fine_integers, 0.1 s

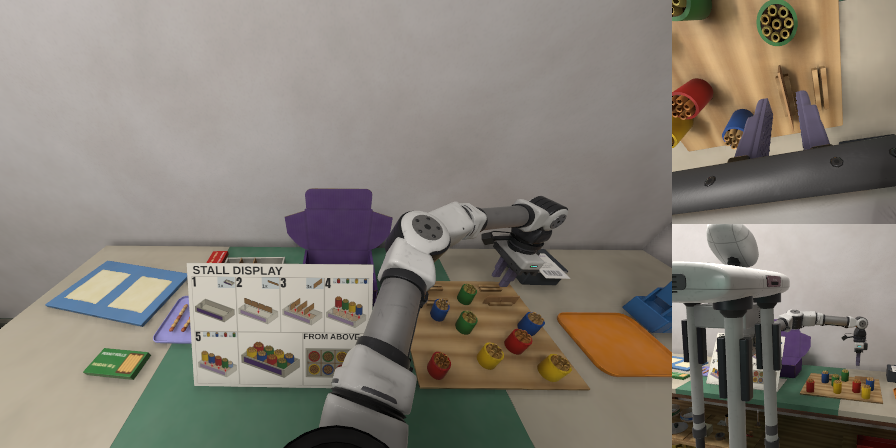R 695 -477 974, 0 1 -100, 100 0 0, 25. Base. Camera 258 -1 1482, 81 0 -58, 0 -100 0
69485,-47736,97353,-22128,-22133,-109,2530,0,0,0

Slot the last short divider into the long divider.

69465,-47633,97445,-22137,-22142,-93,2530,42,-2415,-6
